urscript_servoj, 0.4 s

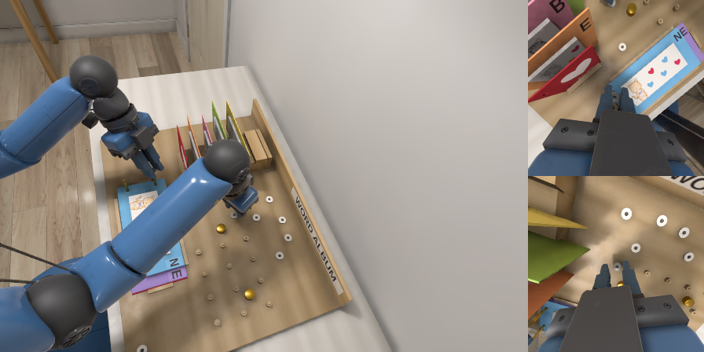R joints -25 30 81 1 -100 -4, 590 31 51, 17 10 -98, 50 -87 0, 25. L joints 2 -3 131 20 -112 -41, 430 155 89, 26 -31 -91, -76 -65 0, 16. Torso joints 622. Base. Camera 444 -284 692, 30 49 -82, 93 -34 14
servoj([-0.4437, 0.5200, 1.4209, 0.0191, -1.7372, -0.0749]) # right
rq_move(188) # right
servoj([0.0312, -0.0440, 2.2940, 0.3511, -1.9580, -0.7186]) # left
rq_move(212) # left
set_torso([0.622])
set_base([0.000, 0.000, 0.0000])

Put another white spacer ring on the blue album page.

servoj([-0.4435, 0.5094, 1.3819, 0.0199, -1.6874, -0.0754]) # right
servoj([0.0264, -0.0547, 2.2804, 0.3464, -1.9337, -0.7237]) # left
rq_move(255) # left
set_base([0.000, 0.000, 0.0001])
